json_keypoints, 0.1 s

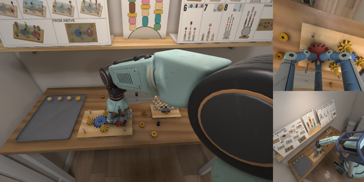R 443 271 41, 0 2 -100, 27 96 2, 7, tips 0 -13 131, 10 5 132, -10 5 131. Base. Head -3 42. Camera 105 206 518, 74 -4 -67, -5 -100 0
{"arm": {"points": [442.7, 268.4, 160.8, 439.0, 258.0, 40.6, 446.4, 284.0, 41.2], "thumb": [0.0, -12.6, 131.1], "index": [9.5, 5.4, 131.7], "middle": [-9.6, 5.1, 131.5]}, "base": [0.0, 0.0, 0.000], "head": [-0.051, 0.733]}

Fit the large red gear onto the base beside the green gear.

{"arm": {"points": [441.9, 268.4, 156.7, 439.0, 261.4, 36.5, 444.5, 280.7, 37.0], "thumb": [0.0, -7.6, 127.7], "index": [0.8, 0.5, 125.7], "middle": [-1.4, 1.1, 125.8]}, "base": [0.0, 0.2, 0.000]}
